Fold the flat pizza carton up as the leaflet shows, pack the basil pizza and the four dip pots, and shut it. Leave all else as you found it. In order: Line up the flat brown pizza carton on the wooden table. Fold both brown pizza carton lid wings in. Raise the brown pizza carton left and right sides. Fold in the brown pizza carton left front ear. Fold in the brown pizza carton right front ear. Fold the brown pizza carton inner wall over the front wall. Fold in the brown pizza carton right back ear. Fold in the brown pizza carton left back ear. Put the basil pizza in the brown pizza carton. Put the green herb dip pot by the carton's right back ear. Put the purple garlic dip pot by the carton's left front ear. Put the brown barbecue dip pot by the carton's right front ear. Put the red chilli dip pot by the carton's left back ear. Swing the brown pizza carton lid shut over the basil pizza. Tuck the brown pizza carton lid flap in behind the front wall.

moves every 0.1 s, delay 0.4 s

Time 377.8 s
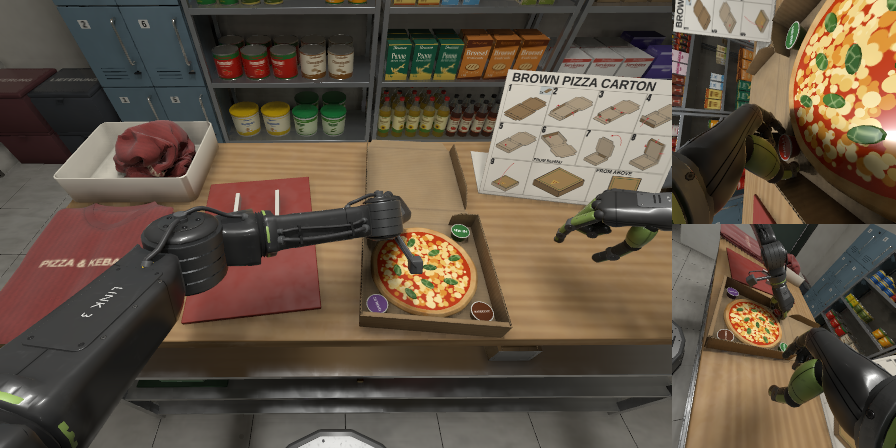C549 R604606329485598509415482550032t515514624i515579626m507543574r490540566l479539559e631561241 L524640368468587538423500436032t515486624i515421626m506456572r490460562l479461556e450581308 E500549

L499475499r500500502
L499463499
L498459499
L498468499
L499483499
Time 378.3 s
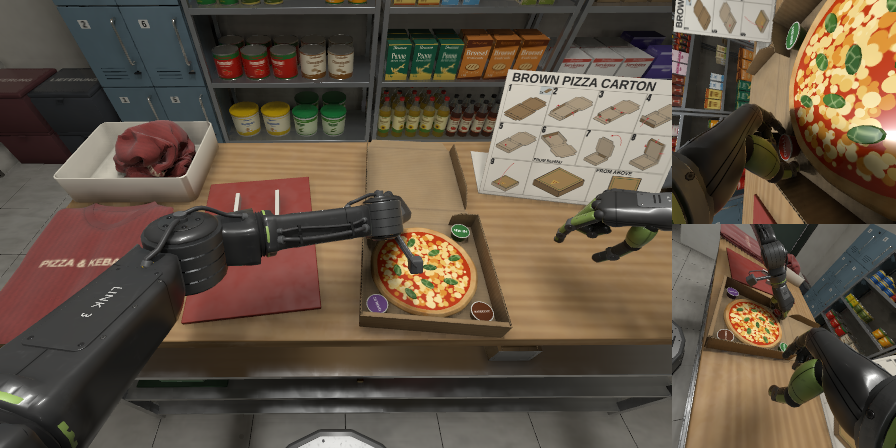C549 R604606329485598509415482550032t515514624i515579626m507543574r490540566l479539559e631561241 L524637368468587538423500436032t515485624i515421626m506456574r490460565l478461559e449579308 E500549

hold
hold
hold
R477498495505496497500t500498500i500502500 L494493497t500502500i500498500
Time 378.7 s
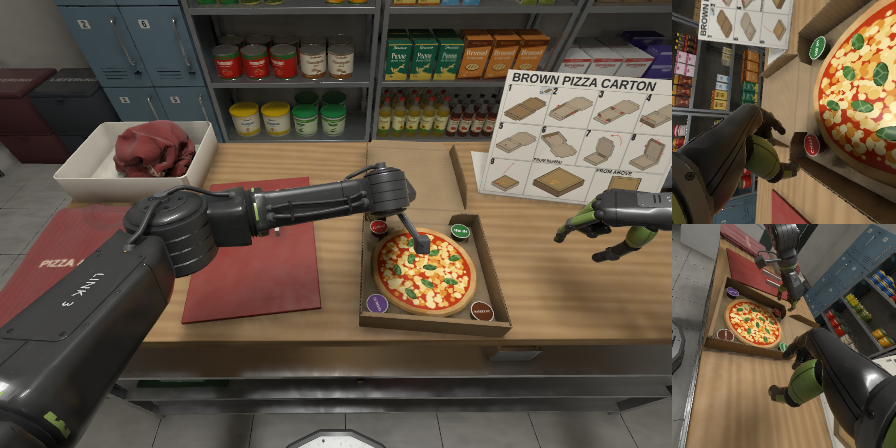C549 R604606329485598509415482550032t515514624i515579626m507543574r490540566l479539559e631561241 L524623368468587538423500436032t515485624i515421626m506456574r490460566l478461559e448573310 E500549

R455498491509493495500 L489487495
R445498489510492493500 L486484495e488490503
R445498489510492493500 L486485496
R447499490510492494500 L487485496
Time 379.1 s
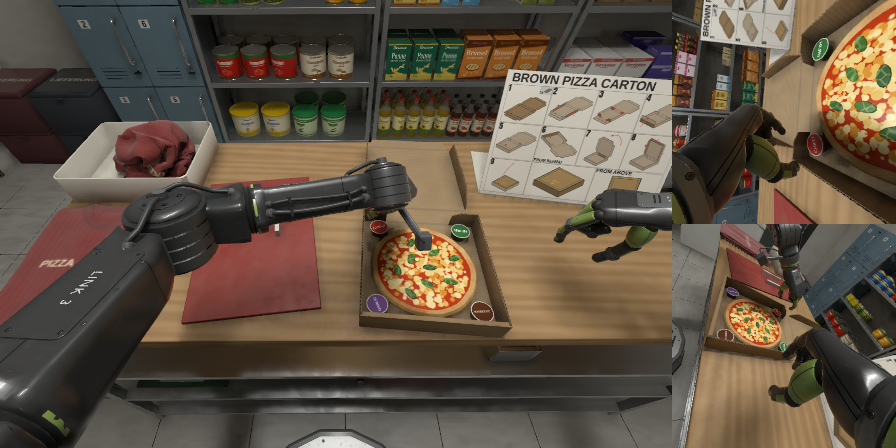C549 R600606329486598511414482548032t515514624i515579626m507543574r490540566l479539559e631559240 L523622368468587538423500436032t515486624i515421626m506456574r490460566l478461559e447573310 E500549

R447500490510491495500 L488485496
R447500490511491495500 L488484496
R446499490511492494500 L487485496
R447498491510492494500 L486485495
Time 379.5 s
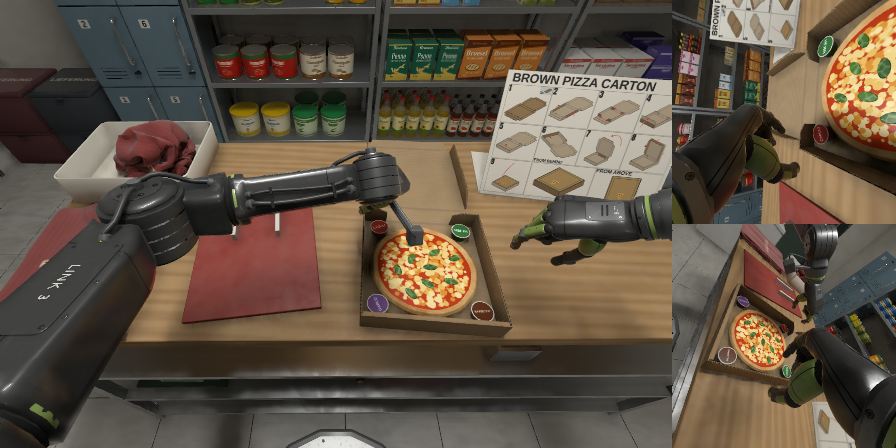C549 R579606325494597523407486535035t515513624i515581626m507543574r490540566l479539559e632555239 L518616366468587538423500436034t515487624i515419626m506456574r490460566l478461559e441569311 E500549

R450498492509492494500 L487486496
R469499494506495496500 L492491497
R489499497 L497496498
hold
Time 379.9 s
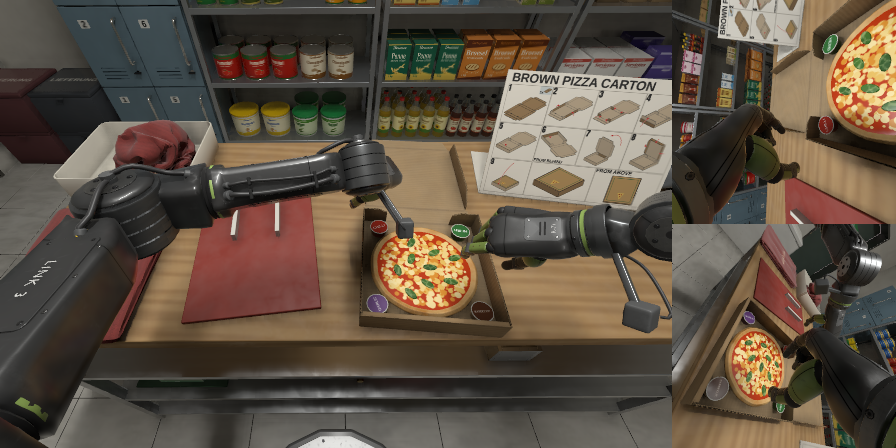C549 R556606322498593537403490521035t515513624i515581626m507543574r490540566l479539559e629571246 L513610365468587538423500436034t515487624i515419626m506456574r490460566l478461559e435567312 E500549

hold
hold
hold
R498498500 L498500500
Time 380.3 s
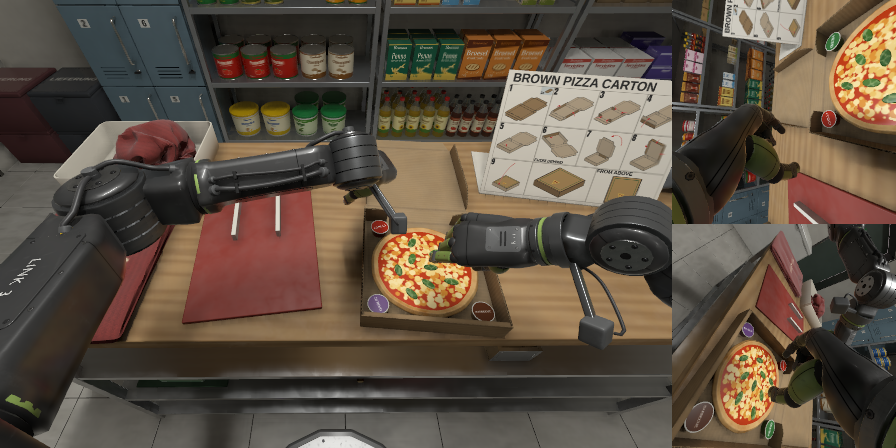C549 R549606321500591542402493516035t515513624i515581626m507543574r490540566l479539559e627577250 L511608364468587538423500436034t515487624i515419626m506456574r490460566l478461559e434566311 E500549

R498498500
hold
hold
hold
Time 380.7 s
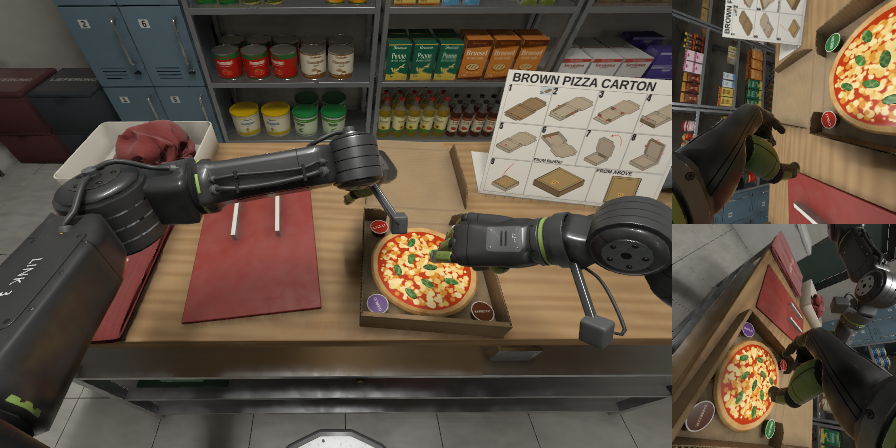C549 R549606321500591542402492516035t515513624i515581626m507543574r490540566l479539559e627578250 L511608364468587538423500436034t515487624i515419626m506456574r490460566l478461559e434566312 E500549

B499493498
B497481493
B495468489
B494458485
B493451483
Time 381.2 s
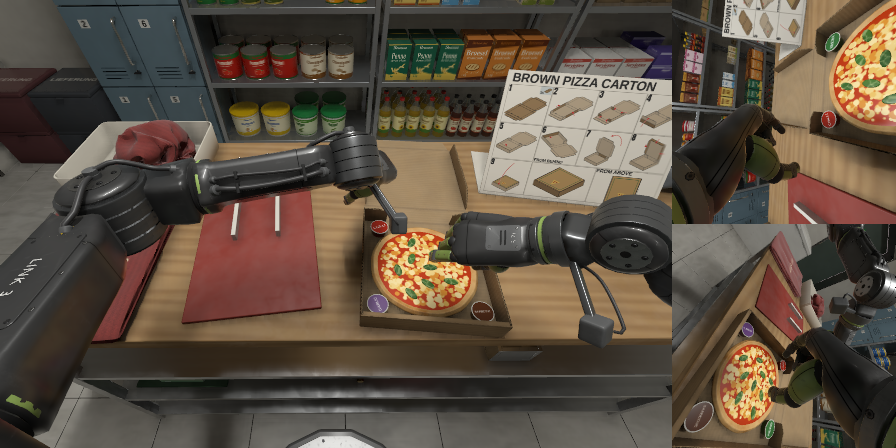C549 R549606321500591542402493516035t515513624i515581626m507543574r490540566l479539559e628578250 L512608364468587538423500436034t515487624i515419626m506456574r490460566l478461559e435566311 E500549

L501499499 B493449482
B493452484
B494460486
B495471489
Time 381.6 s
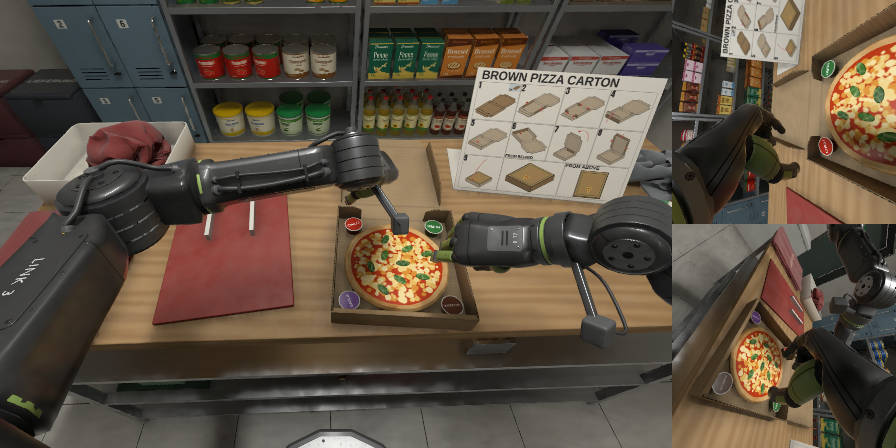C549 R549606321500591542402492516035t515513624i515581626m507543574r490540566l479539559e627577250 L512608364468587538423500436034t515487624i515419626m506456574r490460566l478461559e435566312 E500549

B498484494
hold
hold
hold
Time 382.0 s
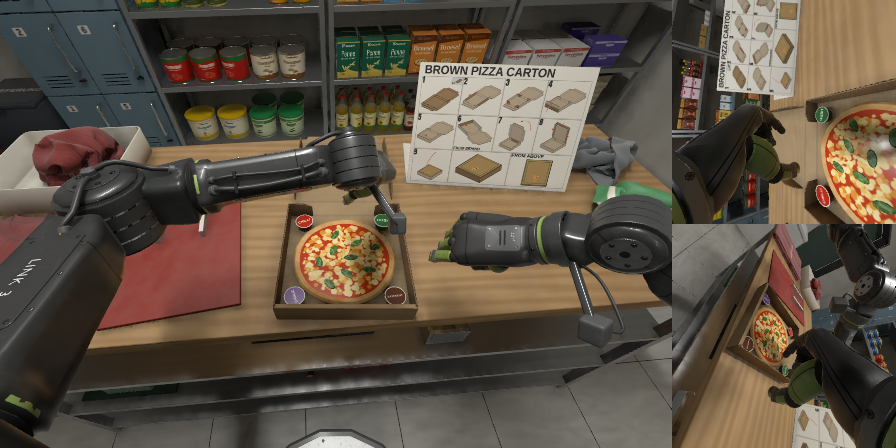C549 R547606321499591542402492516035t515513624i515581626m507543574r490540566l479539559e624578251 L510608364467587538424500436034t515487624i515419626m506456574r490460566l478461559e431566312 E500549

hold
hold
hold
hold
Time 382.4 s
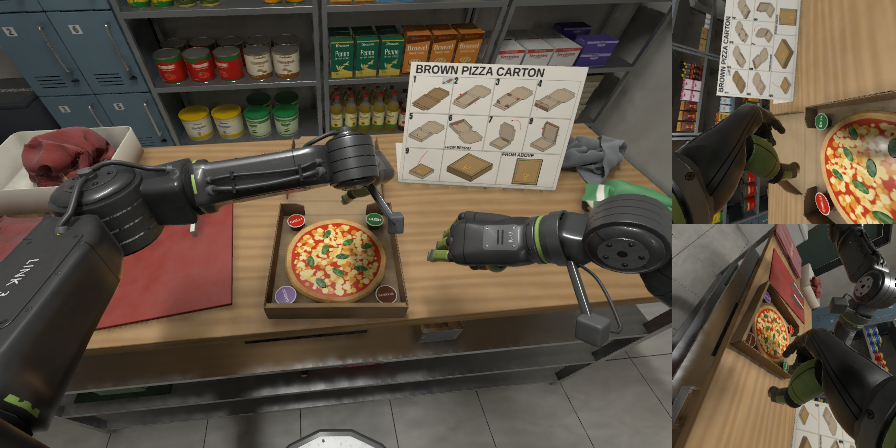C549 R548606321500591542402493516035t515513624i515581626m507543574r490540566l479539559e627578250 L511608364468587538424500436034t515487624i515419626m506456574r490460566l478461559e434566311 E500549

hold
hold
hold
R493500500t500512500i500488500 L494498502497495495500t500512500i500488500
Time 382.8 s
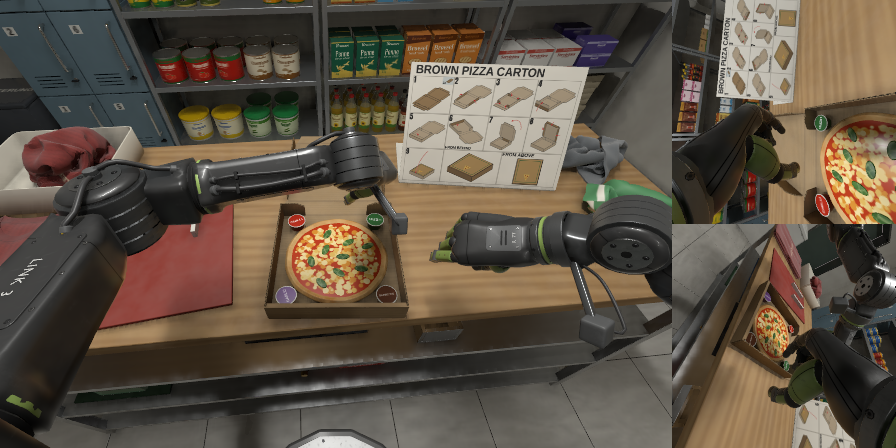C549 R549606321500591542402492516035t515513624i515581626m507543574r490540566l479539559e626578250 L511608364468587538423500436034t515487624i515419626m506456574r490460566l478461559e433566312 E500549

R487501501501499499500t500513500 L488498506493490490500t501521500i501478499
R484502501t500512500i500488500 L484498509491488488500t501520500
R483502501502499499500t500503500 L483498509491488488500t500515498i500487498
R484501501t500502500 L484498508491488489500
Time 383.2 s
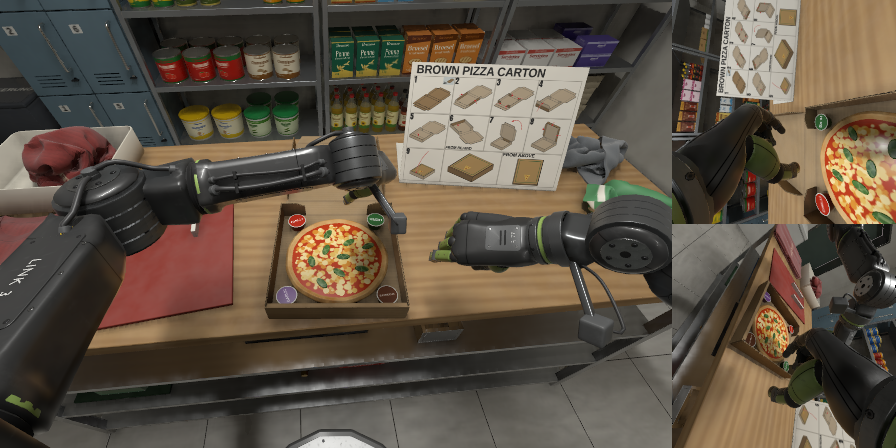C549 R548606322500591542402492516032t515514624i515579626m507543574r490540566l479539559e626579251 L510608365469588536425501434037t515489624i515417626m506456574r490460566l478461559e433566311 E500549

R484501501501499500500i501496499 L484498507491488489500
R485502501501498499500t501506499i501492498m500500498r500500499l500500499 L485498507492488488500i500499500
R484502501502499499500t500502500i500499500m499500500r500500501l501500500 L485498508492488488500
R484502501502499499500i499502500 L484499508491488489500
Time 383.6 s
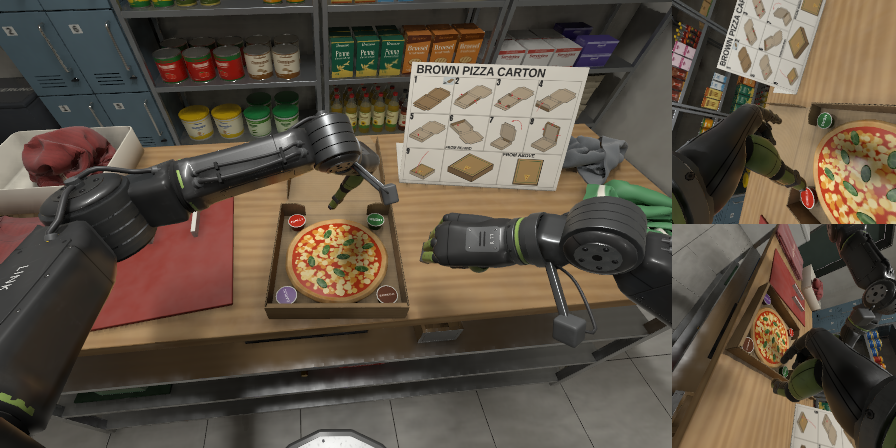C549 R541607322500590544401493515016t515525624i515567626m507543574r490540566l479539559e622585256 L505608368480596519439503421070t515511623i515395624m506456574r490460566l478461559e429569310 E500549

R484501501m500500501r500500501l500500501 L484499508491488489500
R485501501501499500500i500502500 L484499507491488488500
R484501501501499500500 L484499507492488488500
R484502501501499499500 L484499507492488488500
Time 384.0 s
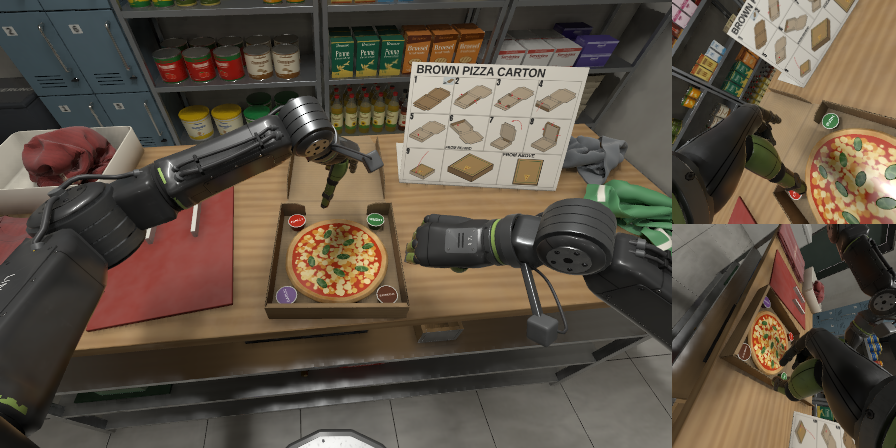C549 R535608323500589546401494512011t515528624i515564625m506543574r490540566l479539559e617590262 L499608371495600503454501411071t515512623i515395624m506456574r490460566l478461559e425571309 E500549

R484502501502499499500 L484499507491488488500
R485501501502499499500 L484499507491488489500
R485501501 L484499507492488489500e492501497
R484502501501499500500 L484500507492488489500
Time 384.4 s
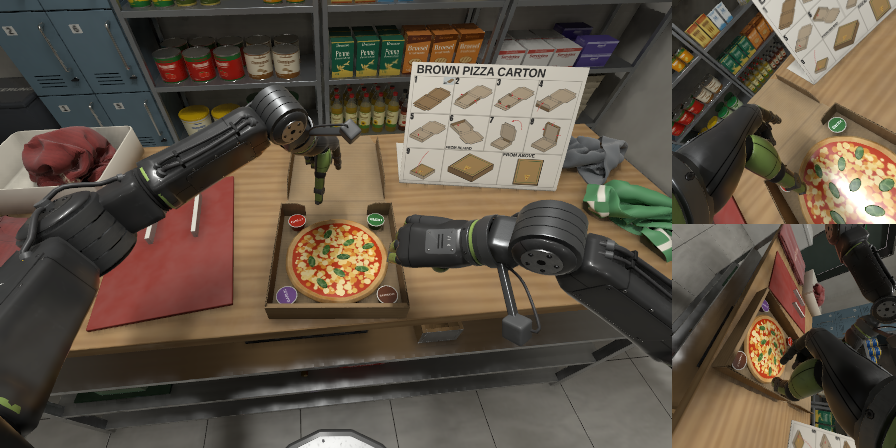C549 R529609324500588547401495511012t515527624i515566625m506544574r490540566l478539560e612594266 L493608374513599491471496404071t515512623i515396624m506456574r490460566l478461559e421573307 E500549

R484502501502498500500 L484500506491488488500
R485502501 L485500506491488488500
R485502501501499499500 L485500506491488488500
R485502501501499499500 L485500506492489489500
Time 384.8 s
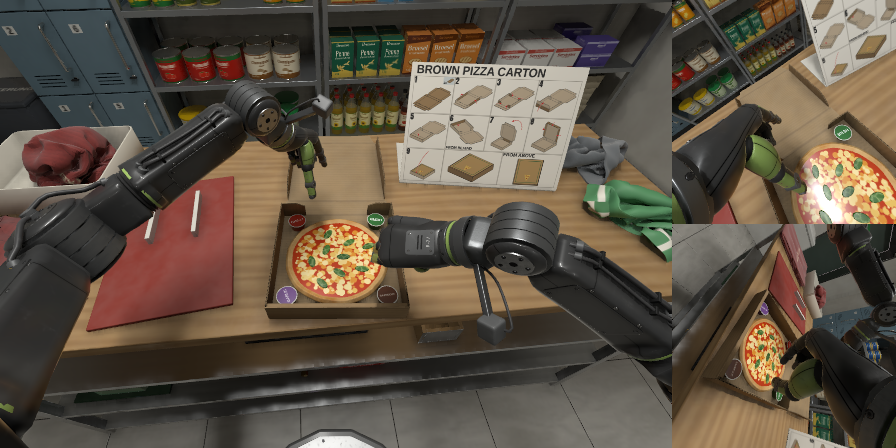C549 R522611325500588548401495510012t515527624i515566625m506544574r490540566l478539560e607598271 L488608377532593483487487402071t515512623i515396624m506456574r490460566l478461559e418575305 E500549

R485501501502499499500 L484500507492488489500
R485501501 L484500506491488488500
R485501501501499500500 L485500505491488488500
R485502501501498500500 L485501505491488489500
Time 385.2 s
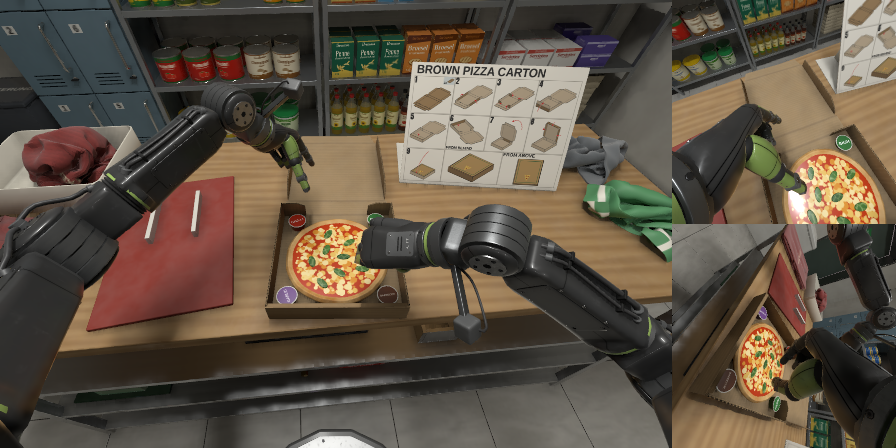C549 R516612326500587550400496508012t515527624i515566625m506544574r490540566l478539560e602601274 L482608380551583479501475403071t515512623i515396624m506456574r490460566l478461559e415577303 E500549

R485502501502499499500 L485501506492488489500
R485502501502499499500 L485500506492488488500
R485502501 L486501505491488488500
R485502502501499500500 L486501505491488489500
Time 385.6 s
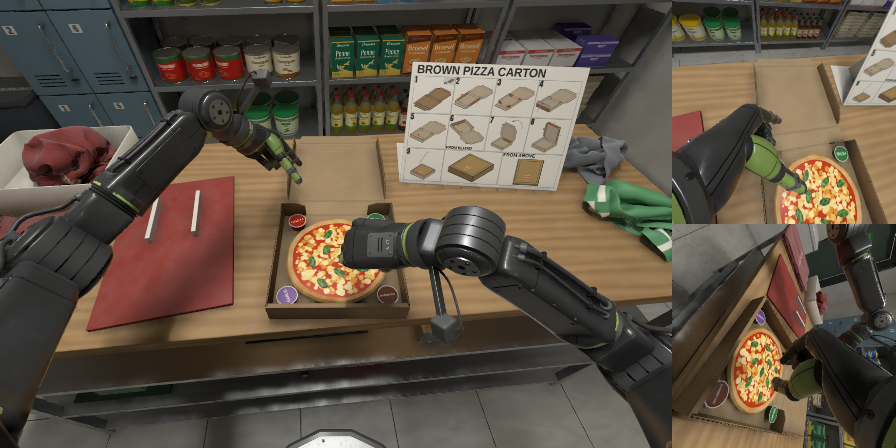C549 R510613327500586552400497506012t515527624i515566625m506544574r490540566l478539560e596603278 L476608383568570479512461409071t515512623i515396624m506456574r490460566l478461559e414579302 E500549

R486501501501499500500 L486500505492489489500
R486501501502499499500 L486500505492488488500
R486502501502499499500 L486501504491488488500
R485502501 L486501504491488489500
